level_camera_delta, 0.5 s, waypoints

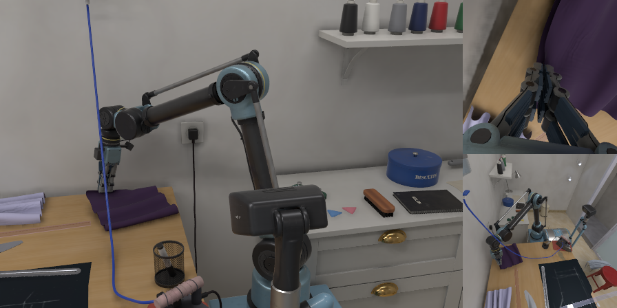R -430 775 1611, -17 98 -6, 56 5 -83, 2. Camera 1636, 0 37 93, 100 -1 0

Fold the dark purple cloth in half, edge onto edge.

R499519510501497498498
